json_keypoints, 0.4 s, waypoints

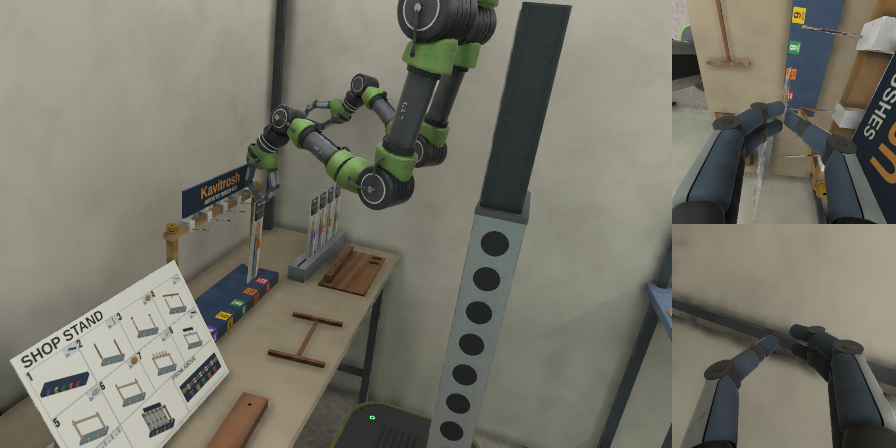R 602 -406 489, 94 15 -31, 25 33 91, 13, tips 0 -16 146, 12 15 147, -12 15 147. L 518 81 332, -2 0 -100, 100 6 -2, 0, tips 0 8 144, 12 -7 146, -12 -7 146. Base. Camera -123 1290 794, 30 -88 -36, -93 -36 10
{"right": {"points": [489.8, -424.2, 526.2, 598.2, -411.6, 473.7, 606.5, -400.6, 504.0], "thumb": [0.0, -15.6, 145.7], "index": [11.5, 14.8, 146.8], "middle": [-11.5, 14.7, 147.0]}, "left": {"points": [520.8, 80.6, 452.3, 528.0, 81.6, 332.1, 508.1, 80.4, 332.5], "thumb": [0.0, 7.6, 144.4], "index": [11.5, -7.4, 146.0], "middle": [-11.5, -7.3, 145.9]}, "base": [0.0, 0.0, 0.000]}

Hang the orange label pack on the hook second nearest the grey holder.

{"right": {"points": [489.5, -424.0, 526.5, 597.9, -411.6, 473.8, 606.2, -400.4, 504.3], "thumb": [0.0, -15.8, 145.7], "index": [11.5, 15.1, 146.9], "middle": [-11.5, 14.6, 147.0]}, "left": {"points": [534.6, 80.6, 449.3, 541.7, 81.8, 329.1, 521.8, 80.5, 329.6], "thumb": [0.0, 1.0, 141.7], "index": [11.5, -2.8, 144.1], "middle": [-11.5, -1.8, 143.8]}}
